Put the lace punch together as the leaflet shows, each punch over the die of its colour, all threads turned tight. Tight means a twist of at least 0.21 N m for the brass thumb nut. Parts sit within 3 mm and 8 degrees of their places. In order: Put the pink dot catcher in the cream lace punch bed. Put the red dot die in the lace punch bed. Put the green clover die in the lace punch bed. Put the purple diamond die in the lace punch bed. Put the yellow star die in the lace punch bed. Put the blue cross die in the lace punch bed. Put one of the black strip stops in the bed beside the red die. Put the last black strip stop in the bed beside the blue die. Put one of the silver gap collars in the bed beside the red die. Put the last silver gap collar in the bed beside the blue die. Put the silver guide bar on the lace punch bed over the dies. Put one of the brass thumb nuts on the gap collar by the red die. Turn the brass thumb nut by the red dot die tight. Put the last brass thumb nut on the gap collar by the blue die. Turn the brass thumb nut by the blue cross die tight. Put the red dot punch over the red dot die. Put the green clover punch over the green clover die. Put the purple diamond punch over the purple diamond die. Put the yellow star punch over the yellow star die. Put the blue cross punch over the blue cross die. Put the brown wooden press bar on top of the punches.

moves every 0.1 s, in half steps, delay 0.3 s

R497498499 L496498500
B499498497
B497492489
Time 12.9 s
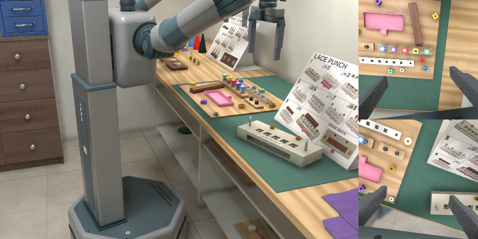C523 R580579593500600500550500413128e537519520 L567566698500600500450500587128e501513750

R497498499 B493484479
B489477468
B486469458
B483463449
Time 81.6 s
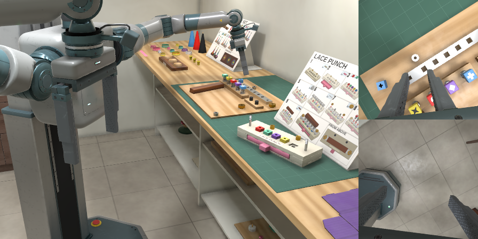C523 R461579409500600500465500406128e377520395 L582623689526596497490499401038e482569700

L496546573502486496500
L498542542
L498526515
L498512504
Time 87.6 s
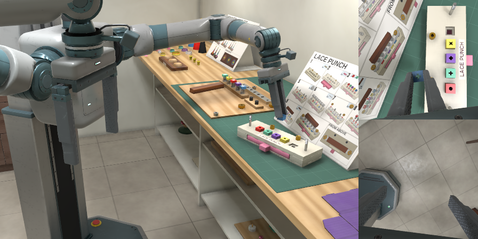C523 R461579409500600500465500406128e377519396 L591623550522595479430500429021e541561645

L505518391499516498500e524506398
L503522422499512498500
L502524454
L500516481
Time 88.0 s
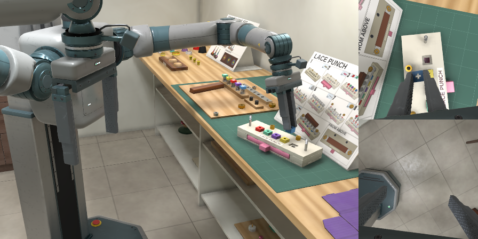C523 R461580409500600500465500406128e377520396 L593625526519595476422500438021e549562624

hold
L498500501
hold
hold
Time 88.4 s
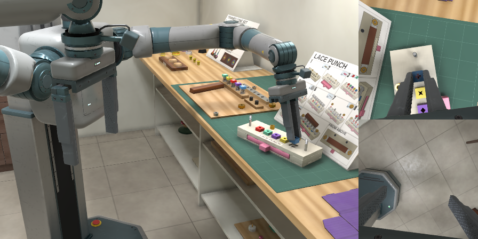C523 R461579409500600500465500406128e377520395 L593628518518595475419500441021e551563614

L499498503
hold
L500498504
L500498507
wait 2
L499498503
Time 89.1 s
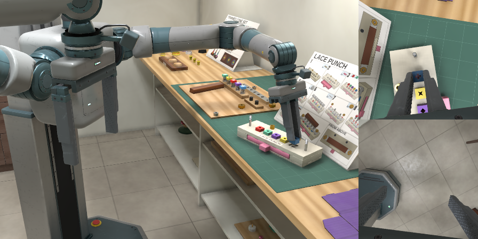C523 R461579409500600500465500406128e377520395 L593629518518595475419500441021e551564614

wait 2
L498502501
L497508502
L497514502
L498516501
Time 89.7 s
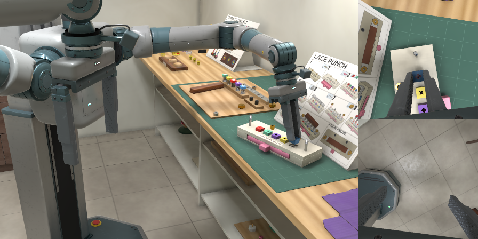C523 R461579409500600500465500406128e377520395 L593629518518595475419500441021e551564615

L499516503
L499516503
hold
hold
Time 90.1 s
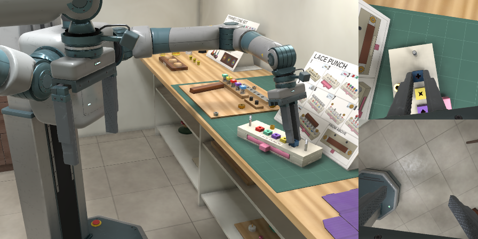C523 R461579409500600500465500406128e377520395 L593631518518595475419500441021e551565615

hold
L499502503500500500511
hold
hold
hold
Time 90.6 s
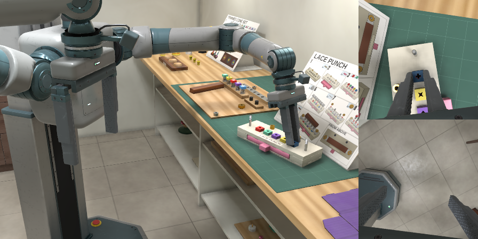C523 R461579409500600500465500406128e377520395 L593633518518595475419500441021e551566615

L498496501
L498476504
L497456511
L496446543503500501500
L494454577504500502500
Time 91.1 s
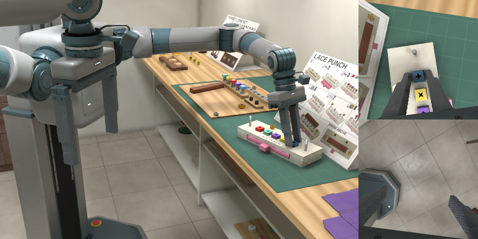C523 R461579409500600500465500406128e377520395 L593633518518595475419500441032e551566615

L491470610508500505500
L489486630509500506500
L488496639510500508500
L488500639510500508500e468496593
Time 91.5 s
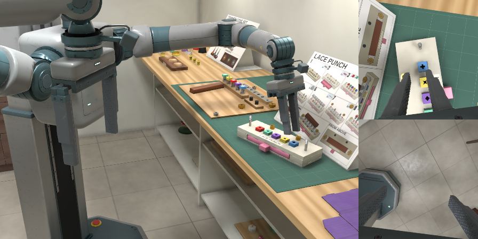C523 R461580409500600500465500406128e377520395 L593625526518596477419500441032e550562620

L486504641510500508500e465494591
L488506639510500508500
L486508641510500508500
L488506639510500508500
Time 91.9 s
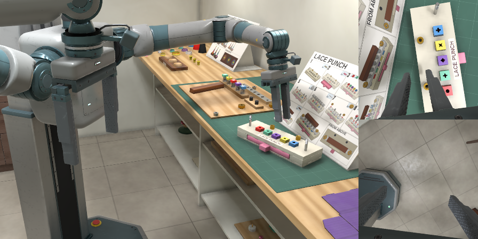C523 R461579409500600500465500406128e377520395 L591624550514597482420500441032e545561637

L486506641510500508500
L488506639511500507500
L486508641511500507500
L488508639511500507500e454500562
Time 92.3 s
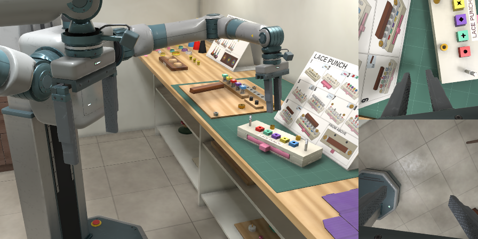C523 R461579409500600500465500406128e377520396 L589626574510599487419500441032e537562653

L488508639510500508500
L487508638510500508500
L486512629510500508500
L488514613510500505500
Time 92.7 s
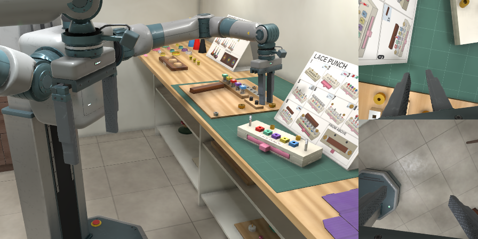C523 R461579409500600500465500406128e377520396 L587628598506600493419500441032e528563666

L492516585508500505500
L494516555
L496512528504500502500
hold
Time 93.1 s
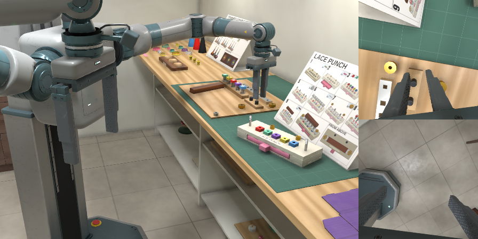C523 R461579409500600500465500406128e377520396 L585630620501600498419500441032e520564675

hold
hold
hold
hold
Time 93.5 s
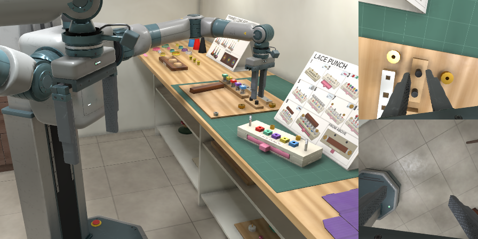C523 R461579409500600500465500406128e377520396 L585632625500600500419500441032e518565678

L498496497
hold
hold
L497498499
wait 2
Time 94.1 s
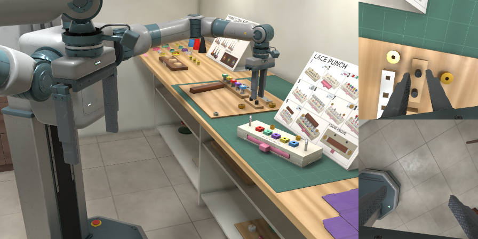C523 R461579409500600500465500406128e377520396 L585632625500600500419500441032e518565678

L498510501
L497522502
L498528504
L497526502
L498518501
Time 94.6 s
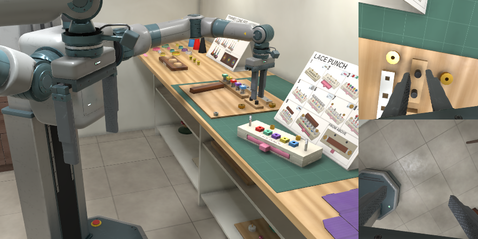C523 R461579409500600500465500406128e377520396 L584633625500600500419500441032e518565678

L498514501
hold
hold
hold
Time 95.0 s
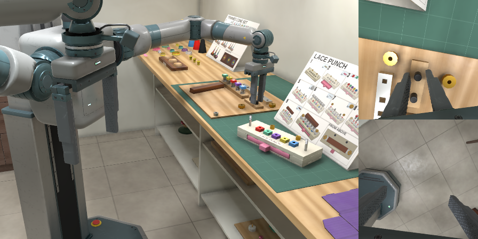C523 R461579409500600500465500406128e377520396 L584637625500600500419500441032e518567678

L499498498500500500468
hold
hold
hold
L498486501
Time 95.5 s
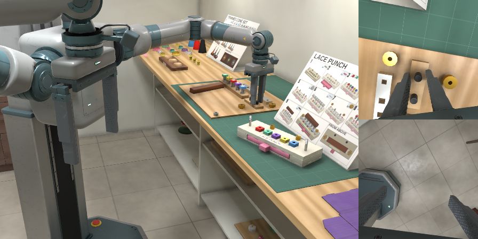C523 R461579409500600500465500406128e377520396 L584638625500600500419500441023e518567678

L497464499
L498446485
L497442457e521474477
L497450424500500500500
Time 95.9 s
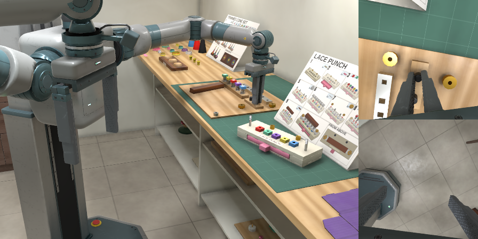C523 R461579409500600500465500406128e377520396 L584637625500600500419500441014e518567678

L496462396
L496472380
L494480374
L496484373
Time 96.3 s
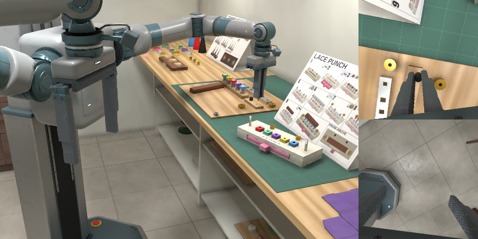C523 R461579409500600500465500406128e377520396 L584628617500600500419500441014e520563675

L496486373
L496488373
L496490373e553484408
L497492370
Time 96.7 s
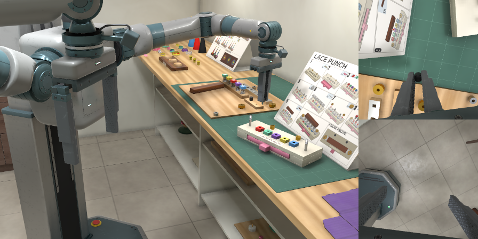C523 R461579409500600500465500406128e377520396 L584625595500600500419500441014e530561663

L497492370
L495496378
L498500391
L497504412
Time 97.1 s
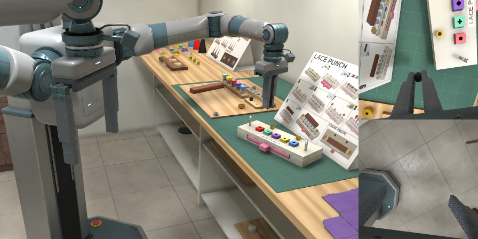C523 R461579409500600500465500406128e377520396 L584623572500600500419500441014e540558648

L497508438
L498508466
L498504485
hold
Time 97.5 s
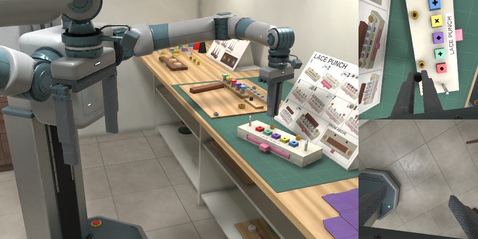C523 R461580409500600500465500406128e377520396 L583624554500600501419500441014e546558631

hold
hold
L499500503
hold
L500500504
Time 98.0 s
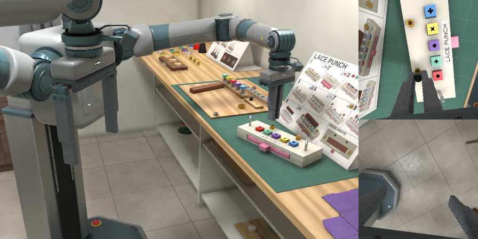C523 R461579409500600500465500406128e377520396 L583625550500600500419500441014e547558628

L500500504
hold
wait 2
L499502503
L497504502
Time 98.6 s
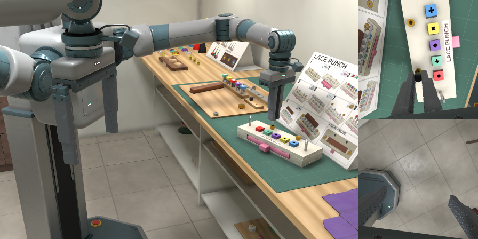C523 R461579409500600500465500406128e377520396 L584625551500600500419500441014e547559628

L497510502
L498514501
L499516503
L499518503
L499518503
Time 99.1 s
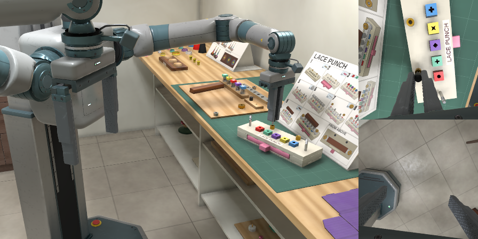C523 R461579409500600500465500406128e377520396 L584626551500600500419500441014e547559628

L499516503
L498510501
hold
hold
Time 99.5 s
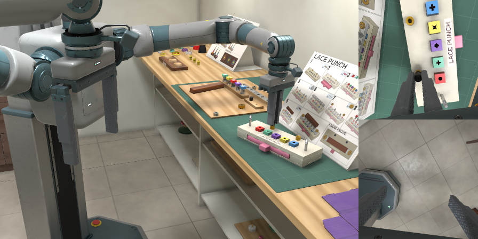C523 R461579409500600500465500406128e377520396 L584630551500600500419500441014e548561628

L498502501500500500518
hold
hold
L499498503
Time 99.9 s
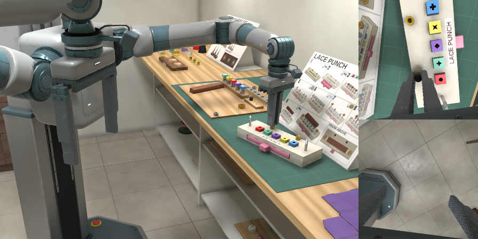C523 R461579409500600500465500406128e377520396 L584630551500600500419500441014e548561628

L499484503
L499464503
L498450515
L496448543e489472531
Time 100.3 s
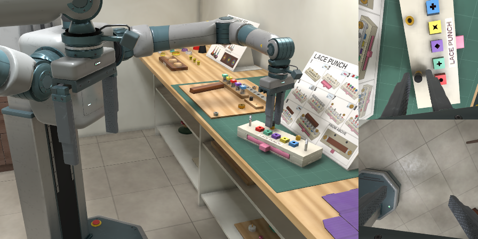C523 R461579409500600500465500406128e377520396 L584631551500600500419500441032e548562628

L496460576
L496478606
L495494624
L496502633
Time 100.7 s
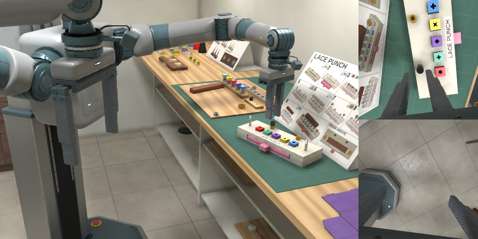C523 R461579409500600500465500406128e377520396 L583623555500600500419500441032e547558630

L494508634
L493510632
L495512631
L495514631e443510583
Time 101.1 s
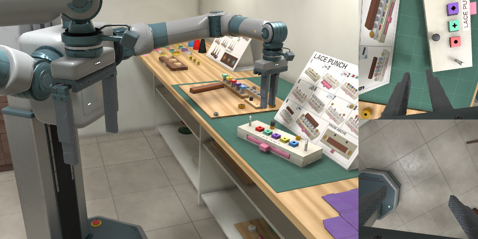C523 R461579409500600500465500406128e377520395 L583622576501600500419500441032e540558647

L496514633
L495514631
L495514631
L493516632
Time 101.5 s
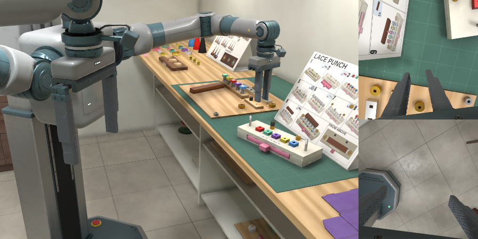C523 R461579409500600500465500406128e377520395 L582624598500600500419500441032e530561663

L493518625
L494520615
L496520592
L497520563
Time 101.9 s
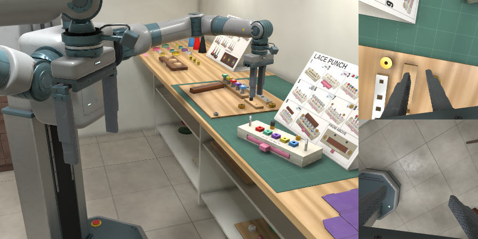C523 R461579409500600500465500406128e377520396 L581627621500600500419500441032e519563676

L497514537
L498508515
hold
hold
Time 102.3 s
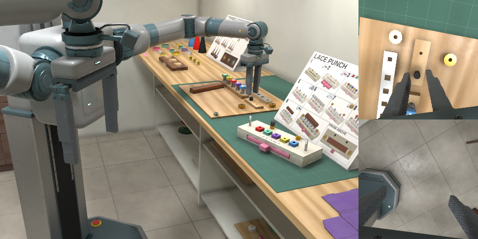C523 R461579409500600500465500406128e377520396 L581631636500600500419500441032e511566684

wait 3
L498496497
hold
hold
L497496499
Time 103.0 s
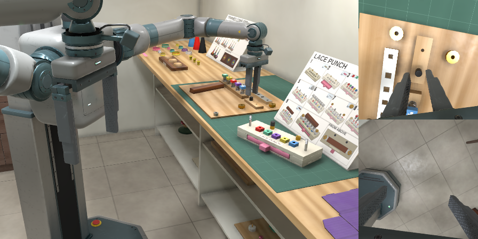C523 R461579409500600500465500406128e377520396 L581632637500600500419500441032e510567684

hold
hold
L498510501
L498522501
L498528501
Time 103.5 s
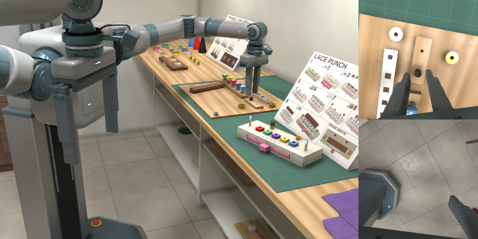C523 R461579409500600500465500406128e377520396 L581632637500600500419500441032e510566684

L498526501
L498520501
L498514501
L498506501500500500500
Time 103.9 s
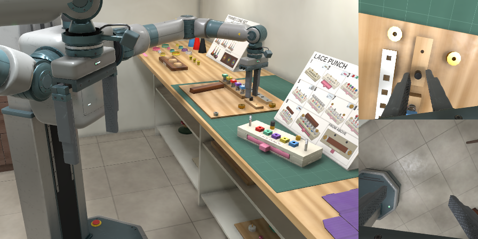C523 R461579409500600500465500406128e377520396 L581635637500600500419500441032e510567684

hold
hold
L497498499500500500468
hold
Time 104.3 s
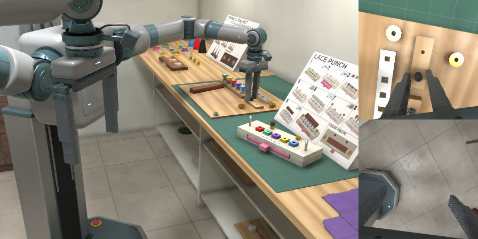C523 R461579409500600500465500406128e377520396 L581638637500600500419500441032e510568684

hold
hold
L499486498
L499464498e502484496
L501448483
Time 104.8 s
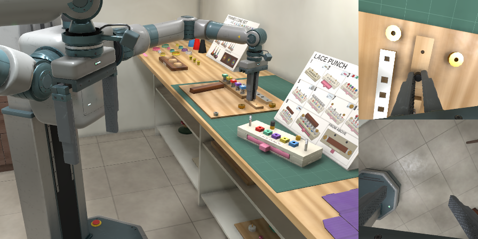C523 R461579409500600500465500406128e377520396 L581638637500600500419500441014e510568684

L505442455
L511452423
L517462395
L521474379
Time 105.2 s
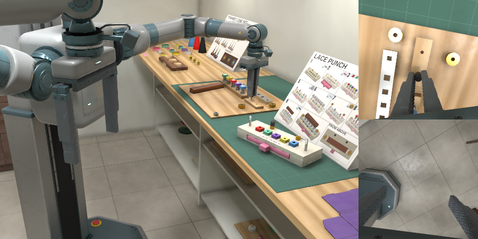C523 R461579409500600500465500406128e377519396 L581632636500600500419500441014e510566684

L522482373
L519488372
L519490372e567482415
L518490371
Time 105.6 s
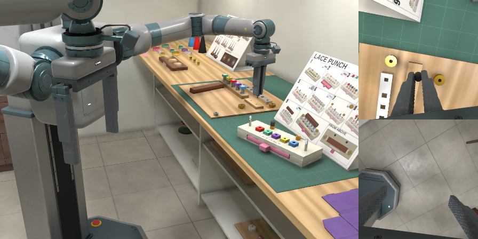C523 R461579409500600500465500406128e377519396 L584626618500600500419500441014e520563676

L521490371
L521492371
L521494371
L519492372
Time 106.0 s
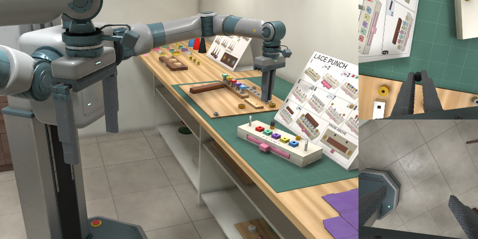C523 R461579409500600500465500406128e377519396 L588625595500600500419500441014e532560661

L519492372
L519492372
L519492372
L519494372e531494377
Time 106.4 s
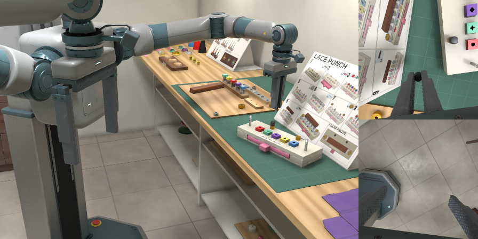C523 R461579409500600500465500406128e377520396 L592624573499600501419500441014e542559644

L519496372e525492374
L519498380
L518500390
L513506412
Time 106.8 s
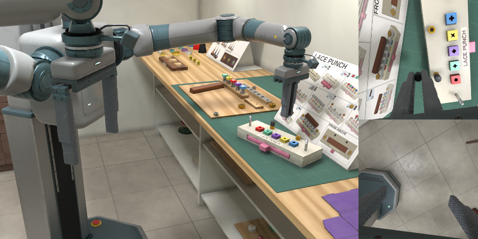C523 R461579409500600500465500406128e377520396 L596623550499600501419500441014e548558623

L510510440
L505510466
L503504486
hold
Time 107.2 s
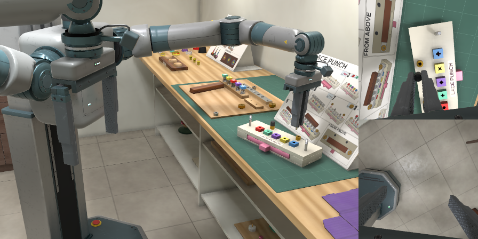C523 R461580409500600500465500406128e377520395 L599623531499600501419500441014e551558603

hold
hold
hold
hold
L499498506
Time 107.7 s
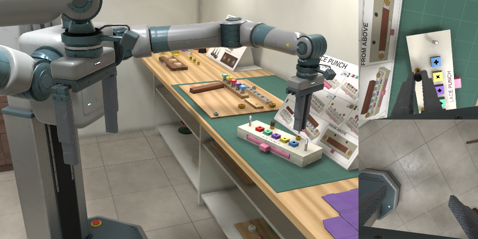C523 R461579409500600500465500406128e377520395 L600624528500600500419500441014e551558598

hold
hold
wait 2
L498504504
L499508506
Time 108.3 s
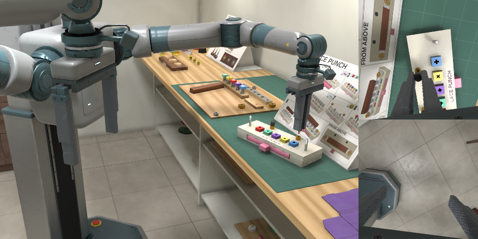C523 R461579409500600500465500406128e377520395 L600624529500600500419500441014e551558599

L499514506
L499516503
L498518501
L498518501
L498518504
